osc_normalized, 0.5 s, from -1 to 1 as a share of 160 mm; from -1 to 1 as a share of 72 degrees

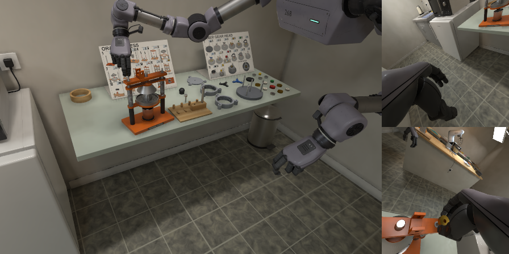R 611 -327 1069, 0 0 -100, 18 98 0, 20, tips 15 29 124, 22 63 125, 5 64 126, -12 43 56, -28 40 51. L 200 256 948, -14 -15 -98, -99 10 12, 59, tips 15 -9 124, 24 -84 125, 5 -84 126, -11 -40 66, -27 -37 60. Base. Camera 713 649 1479, -31 -75 -58, -94 35 6

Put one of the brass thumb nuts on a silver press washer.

[-0.005, 0.006, -0.016, -0.004, -0.021, 0.003, 0.89, 0.000, 0.000, 0.000, 0.000, 0.000, 0.000, 0.000, 0.000, 0.000, 0.000, 0.000, 0.000, 0.000, 0.000, 0.000, 0.000, 0.000, 0.000, 0.000, 0.000, 0.000, -0.24, 0.000, 0.000, 0.000, 0.000, 0.000, 0.000, 0.000, 0.000, 0.000, 0.000, 0.000, 0.000, 0.000, 0.000, 0.000, 0.000, 0.000, 0.000]
